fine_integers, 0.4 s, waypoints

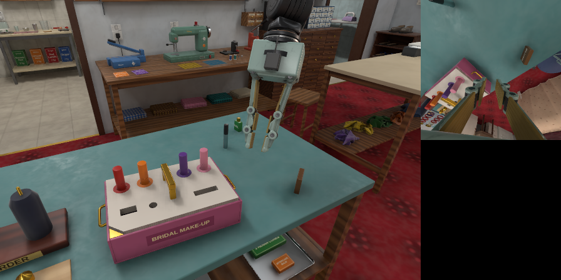R 652 373 156, -27 37 -89, -80 -61 -2, 29. Camera 228 739 478, 76 -41 -50, -47 -88 0
65249,37320,15602,-25608,12621,6087,2896

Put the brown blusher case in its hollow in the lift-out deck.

59050,26306,9115,-28076,14034,-90,2896
